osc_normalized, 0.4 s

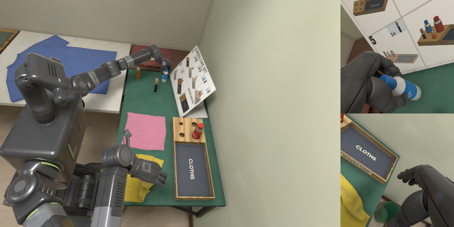R 383 -133 255, 0 0 -100, 100 0 0, 96, tips 15 -12 123, 21 106 124, 4 106 125, -13 107 122, -28 104 102. L 491 707 82, 0 0 -100, -88 -47 0, 29, tips 15 -23 124, 21 -67 126, 4 -67 126, -12 -61 122, -28 -62 109. Base. Camera 348 -402 1002, 14 61 -78, 99 -3 15

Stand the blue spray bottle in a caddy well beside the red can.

[0.000, 0.000, 0.000, 0.000, 0.000, 0.000, -1.00, 0.000, 0.000, 0.000, 0.000, 0.000, 0.000, 0.000, 0.000, 0.000, 0.000, 0.000, 0.000, 0.000, 0.000, 0.000, -0.008, -0.054, 0.374, -0.002, 0.002, -0.015, 0.69, -0.006, -0.003, -0.001, 0.000, 0.000, 0.000, 0.000, 0.000, 0.000, 0.000, 0.000, 0.000, 0.000, 0.000, 0.000, 0.000, 0.000, 0.000]
